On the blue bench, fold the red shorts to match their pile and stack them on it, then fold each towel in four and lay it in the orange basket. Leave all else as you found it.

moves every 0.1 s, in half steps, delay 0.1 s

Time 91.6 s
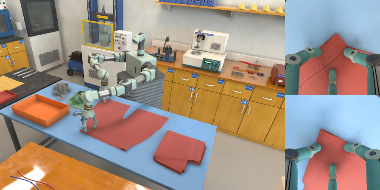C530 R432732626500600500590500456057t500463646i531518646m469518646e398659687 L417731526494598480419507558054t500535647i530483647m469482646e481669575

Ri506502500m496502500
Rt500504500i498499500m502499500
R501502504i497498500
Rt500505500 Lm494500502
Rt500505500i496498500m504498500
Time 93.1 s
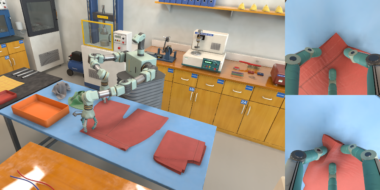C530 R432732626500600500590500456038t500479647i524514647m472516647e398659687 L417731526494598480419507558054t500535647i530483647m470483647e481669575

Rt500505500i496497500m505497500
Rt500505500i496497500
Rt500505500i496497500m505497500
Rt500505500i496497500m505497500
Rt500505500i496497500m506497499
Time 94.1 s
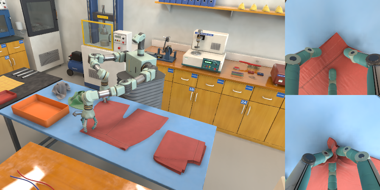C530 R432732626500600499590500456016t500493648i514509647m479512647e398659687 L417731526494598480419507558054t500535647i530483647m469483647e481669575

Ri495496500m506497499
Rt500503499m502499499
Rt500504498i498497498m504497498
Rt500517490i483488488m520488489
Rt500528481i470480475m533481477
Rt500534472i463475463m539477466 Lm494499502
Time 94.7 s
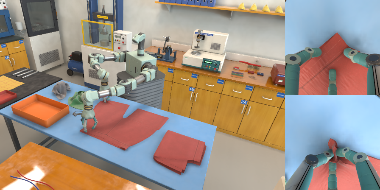C530 R432732626500600500590500456009t500497647i511509647m483510646e398659687 L417731526494598480419507558055t500535647i530483647m469482646e481669575

Rt500533473i463475464m535479469
hold
Rm533479470 Lm495499502
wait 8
Lm495499501
hold
hold
hold
Lm496499502
hold
hold
hold
hold
L503500503t500504500i503498500m492496501
L503502503m491496501
L503504503i503498500m491495501
Lm492496501
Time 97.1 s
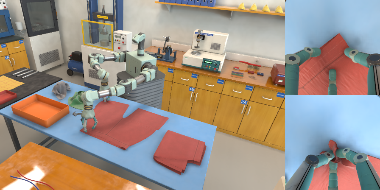C530 R432732626500600500590500456005t500499647i510510646m488509645e398659687 L417730526494598480419507558059t500538647i532482647m468482647e481669575

hold
Lt500495500i496502500m500500501
Lm504502500
Lt500494500i495503500m504502500
Lt500494500i495503500m504502500
Lt500494500i495503500m504502500
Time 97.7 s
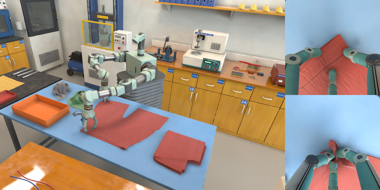C530 R432732626500600500590500456005t500499647i510510646m488509645e398659687 L417731526494598481419507558054t500534647i530483647m469482646e481669575

Lt500494500i495503500
Lt500494500i495503500m504502501
Lt500494500i495503500
Lt500494500i495503500m504502501
Lt500494500i495503500m504502500
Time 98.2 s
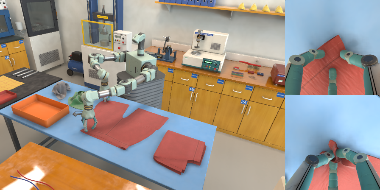C530 R432732626500600500590500456005t500499647i510510646m488509645e398659687 L417731526494598481419507558040t500526647i523487647m472484646e481669575

Lt500494500i495503500m505502500
Lt500494499i495503500m505502500
Lt500493499i495503500
Lt500494500i495503500m505502500
Lt500495500i495503500
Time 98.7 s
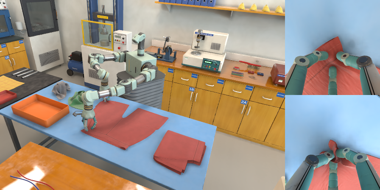C530 R432732626500600500590500456005t500499647i510510646m488509645e398659687 L417731526494598481419507558026t500517647i516491647m476487647e481669575

Lt500495500i495503500m505502500
L503502501t500494499i495503499m505502500
Lt500494499i494503499m505502500
Lt500494499i494503499m505502499
Lt500494500m505502500
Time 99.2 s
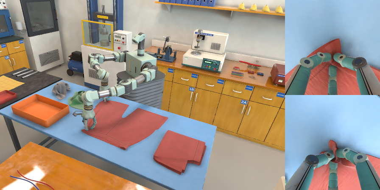C530 R432732626500600500590500456005t500499647i510510646m488509645e398659687 L417731526494598481419507558014t500511647i509494647m479489647e481669575

Lt500496499i495504499m505502499
Lt500499499i494505499m505502500
Li498503499m505503500
Lm505503500
Lm506503499
Lt500497499i496503498m503501499
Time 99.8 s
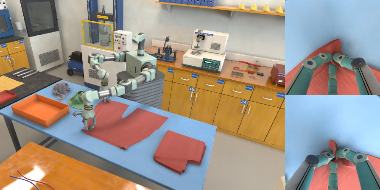C530 R432732626500600499590500456005t500499647i510510646m488509645e398659687 L417731526494598481419506558009t500510648i508495648m484491648e481669574

Lt500485492i480512487m517510490
Lt500474483i467520472m531517477
Lt500467475i460524458m538522465
Lm532519469
Lm531518470
Lt500470477i470526462m531517471
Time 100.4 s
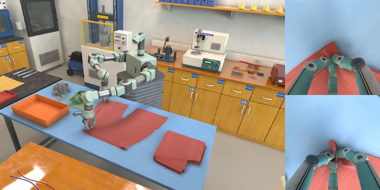C530 R432732626500600500590500456005t500499647i510510646m488509645e398659687 L417731526494598481419506558000t500507646i498492645m492496643e481670574

L504502501
hold
hold
L505502503
hold
hold
hold
L505504503
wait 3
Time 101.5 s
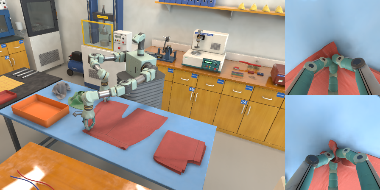C530 R432732626500600499590500456005t500499647i510510646m488509645e398659687 L417731526493598480419506558001t500507646i498492645m491497643e481670574

hold
L504506501
hold
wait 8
R503490503 L507496502
R505478503 L509488501
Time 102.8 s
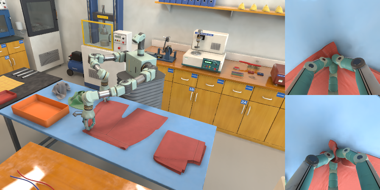C530 R432732626500600499590500456005t500499647i510510646m488509645e398659687 L417731526493598480419506558001t500507646i498492645m491497643e481670575

R506464500 L513476500499500498500
R510452499 L515466499
R513446500 L515456499499498498500
R515444499499500498500 L515454501
R516444497499500496500 L515454499
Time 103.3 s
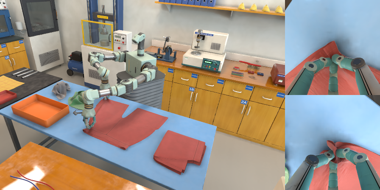C530 R433725626500600500590500456005t500499647i510510646m488509645e399655687 L418727525494598480419507558001t500507646i498492645m491497643e483667573

R517446494498500492500 L516454497500498500500
R518448492497500490500 L518458496500496500500
R518452492497500490500 L520460496
R518456492495500491500 L520462498498496501500
R518460492496500493500 L518466498498496501500
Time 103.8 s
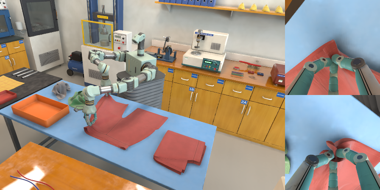C530 R437716624505600498590495456005t500499647i510510646m488509645e400650687 L421719524495598481418507557001t500507645i498492645m490498643e485662572

R515472495
hold
R504492501499500498500 L503494503
R501496502 Li471526463
L501496504
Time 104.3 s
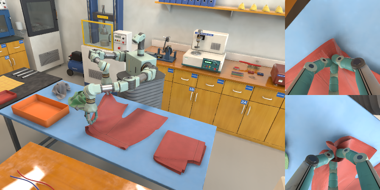C530 R439712622508600497589492456005t500499647i510510646m488509645e401649686 L423716523495598480417507555001t500507645i497492645m490499643e488660571

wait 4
Li472526464
hold
hold
R508482499499500498500 L507486502501502502500
R518468496499500496500 L515476499501502504500
R527452491496500493500 L520466496504504505500
R532448489495500491500 L525462494504504505500i474526466
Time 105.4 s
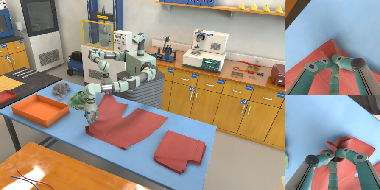C530 R439710622509600496589491456005t500499647i510510646m488509645e401648686 L423715523494598480417507556002t500507645i494492643m489500643e488660570

R535446486495500491500 L529460493504504507500
R539446485495500491500 L531462492502504508500t500471478
R542448482495500491500 L534462489502504508500
R548450480494500489500 L538464488502504508500
R552452479494500487500 L543466484505504509500
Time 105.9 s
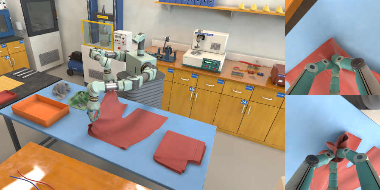C530 R446700619514599493589484456005t500499647i510510646m488509645e404644684 L428708521490598483419502558003t500506645i492493642m488501643e496656567

R557456475492500488500 L547470483506502513500
R561458474489502487500 L555470480508500518500i477525468
R568460469489500487500 L561472476509500522500
R574462468489500485500 L571472473511500526500
R577466466489500485500 L576476469511500526500
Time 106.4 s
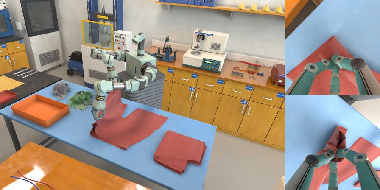C530 R457692613522597488587475457004t500499647i510510646m488509645e408643680 L437703517481597487420492559003t500506645i492493642m488501643e508655563

R579474466486500483500 L578480468511498528500
R579482466486500483500 L578486468511498528500
R579490466486502483500 L578496468510496530500
R581496465484502482500 L578504468509496533500
R581502463484502482500 L580514468509494535500
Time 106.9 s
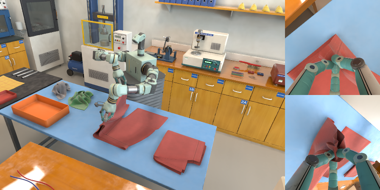C530 R473688606532593481584463460004t500499647i510510646m488509645e413646673 L451700510463593494422473557003t500506645i492493642m488502643e526658559

R579506464482500483500 L580520468510494537500
R575508467482500483500 L577526471510494537500
R570510471482502483500 L573528472510494537500
R561514476484502484500 L567530474509492535500
R554516478485502486500 L563530475507492534500
